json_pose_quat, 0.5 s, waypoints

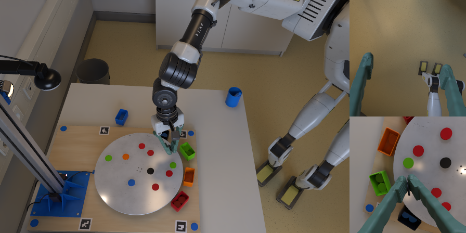R 708 -351 121, 7 23 -97, 95 -31 0, 1. L 525 401 289, 0 0 -100, 0 -100 0, 124. Camera 1047 -36 950, -44 -40 -81, -72 69 5
{"right": {"position": [0.708, -0.351, 0.121], "rotation": [0.071, -0.803, -0.583, -0.097], "gripper": 0.001}, "left": {"position": [0.525, 0.401, 0.289], "rotation": [0.000, 1.000, 0.000, 0.000], "gripper": 0.124}}

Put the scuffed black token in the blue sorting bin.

{"right": {"position": [0.715, -0.447, 0.129], "rotation": [0.064, -0.846, -0.520, -0.105], "gripper": 0.000}}
